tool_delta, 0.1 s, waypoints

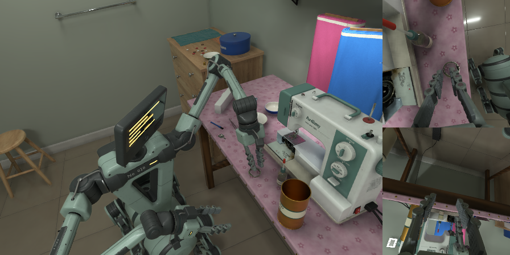R -2 712 434, 77 54 33, -39 0 92, 55. L 150 657 607, 15 98 -13, -91 9 -41, 18. Camera 1445, -8 60 80, 99 14 0

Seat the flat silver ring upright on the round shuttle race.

R500500500500500500500 L495503498507510476500
